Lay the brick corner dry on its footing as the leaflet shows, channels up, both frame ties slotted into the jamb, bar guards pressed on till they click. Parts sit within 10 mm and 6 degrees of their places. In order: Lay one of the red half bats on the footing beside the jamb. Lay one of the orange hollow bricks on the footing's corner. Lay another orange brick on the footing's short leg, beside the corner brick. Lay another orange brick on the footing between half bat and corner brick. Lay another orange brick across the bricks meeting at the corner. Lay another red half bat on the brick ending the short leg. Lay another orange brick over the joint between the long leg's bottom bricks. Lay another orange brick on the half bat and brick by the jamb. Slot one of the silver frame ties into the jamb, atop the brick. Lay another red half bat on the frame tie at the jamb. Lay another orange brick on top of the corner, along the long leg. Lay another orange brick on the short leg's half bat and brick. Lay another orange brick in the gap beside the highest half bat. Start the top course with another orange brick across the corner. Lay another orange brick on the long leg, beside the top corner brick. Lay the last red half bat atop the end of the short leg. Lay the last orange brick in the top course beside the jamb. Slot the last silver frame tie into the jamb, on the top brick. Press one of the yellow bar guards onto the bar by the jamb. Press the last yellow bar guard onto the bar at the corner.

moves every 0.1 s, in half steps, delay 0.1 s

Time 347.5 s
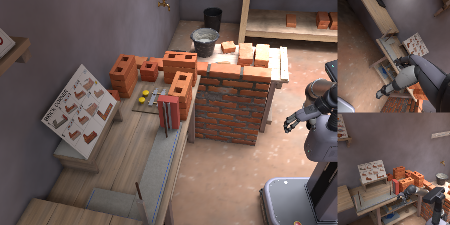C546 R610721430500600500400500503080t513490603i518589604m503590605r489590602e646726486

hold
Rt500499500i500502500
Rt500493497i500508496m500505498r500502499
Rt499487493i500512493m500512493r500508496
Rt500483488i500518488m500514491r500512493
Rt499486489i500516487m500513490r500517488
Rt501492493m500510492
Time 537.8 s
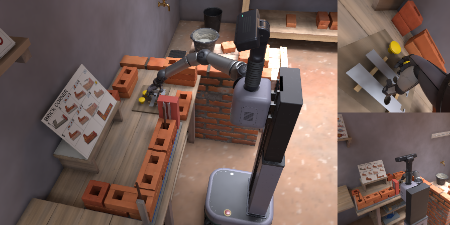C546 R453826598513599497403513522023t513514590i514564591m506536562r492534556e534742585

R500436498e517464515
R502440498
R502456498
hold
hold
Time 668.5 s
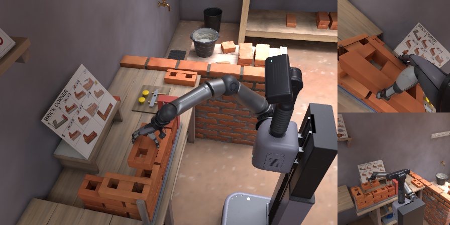C546 R458756445494598479403499524080t512489602i517599598m503598599r490599596e549710487

R504600502e486514505
R506596500
R506576500
R506556500t502528504i500486505m500490502r500497502
R506538500
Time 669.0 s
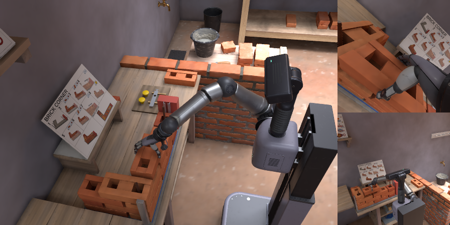C546 R458775445494598479403499524080t512489602i517599598m503598599r490600596e547713486

R506524500
R506514500t501528503r500496502
hold
hold
hold
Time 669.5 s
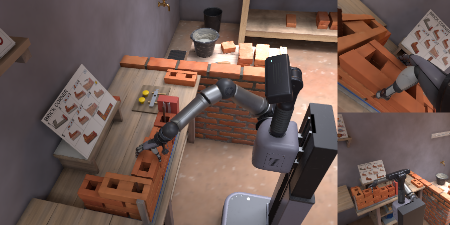C546 R458780445493598479403498524080t513489602i517599597m503598599r490599596e546714485

R504502500t500521504i500490504m501492502
Rt500507502i500497502m500497501r500499501
Rt500499500i500501500m500501500r500501499
Rt499498499i500502498m500502498r500502498
Rt503497498i500502497m500503497r500503497
Rt504496498i500503497m500504496r500504497
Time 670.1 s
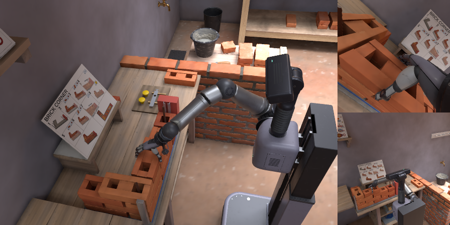C546 R458780445493598479403498524080t514486601i517602595m503601598r490602594e546714485

Rt499489494i500508494m500507495r500506496
R502498500t495489493i500506496m500505497
Rt496492494i500502499
Rt499495496i500499502
R502494500
R502474500i500499501
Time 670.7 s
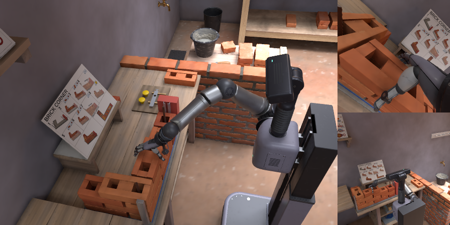C546 R458780445493598479403498524080t512473593i517608592m503607594r490608590e546714485

R502446500
R500408508
R503382520500502500500
R507380552500506500500e526474543
R511398586500508500500
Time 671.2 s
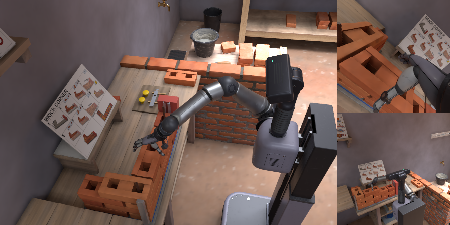C546 R458766447493598479403498525080t512472592i517607593m503607594r490608590e549710489

R512436617500512500500
R513474637502514498500
R514502645502516498500
R514516647502516498500e532498576
R516520647502516498500e532504576
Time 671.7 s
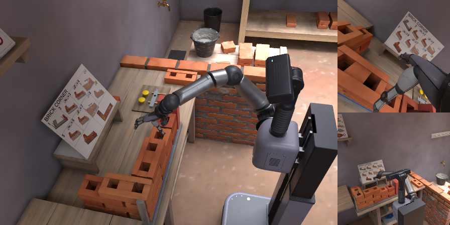C546 R460757471492598480406499533080t512472592i517607593m503607594r490608590e556707503

R518524649502516498500e530508574
R520524649504516498500e532510568
R522524647504518498500e532514566
R524524645504518500500
R528524645502518500500
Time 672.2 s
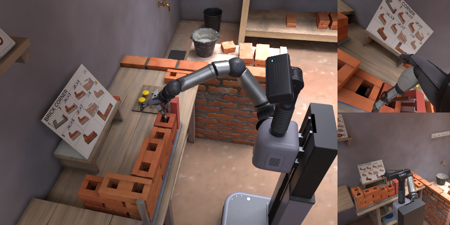C546 R464762501491598483410499543080t512472592i517607593m503607594r490608590e563709517

R532524644502518498500
R534524644502518498500
R538526644502518498500e535526556
R540526644504518498500e535528554
R544526642504518498500e535532554
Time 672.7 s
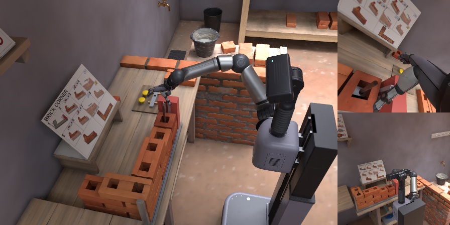C546 R470767531489598485416499554080t512472592i517607593m503607594r490608590e570713529

R548526640502518498500
R550526640502518498500
R554524637502518498500
R558524637502518498500
R559526635504518498500
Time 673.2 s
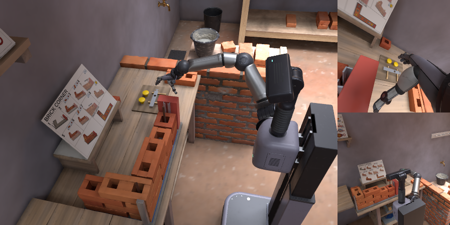C546 R480772559489599487423500564080t512472592i517607593m503607594r490608590e577720538

R563526635504520498500
R567526633504520498500e530540534
R571526630502520498500
R575526628502518498500
R579528626502518498500
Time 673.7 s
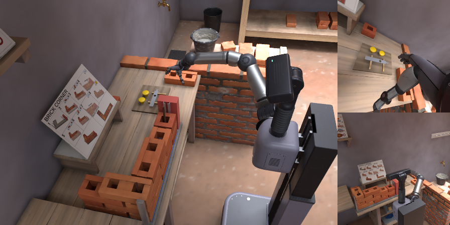C546 R493778586489599490432500574080t512472592i517607593m503607594r490608590e583727544

R579528624502520498500
R579538620502520498500
R574554614502518498500
R565580599502516498500
R552602581502512498500
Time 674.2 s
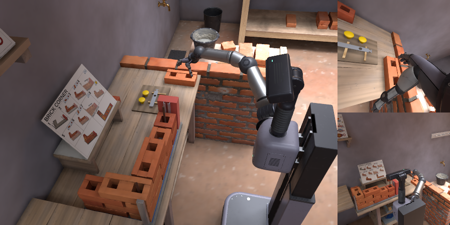C546 R508786611489599492442501581080t512472592i517607593m503607594r490608590e584736548

R535624554
R522632531
R511620511502502500500
R506596504
R502558498
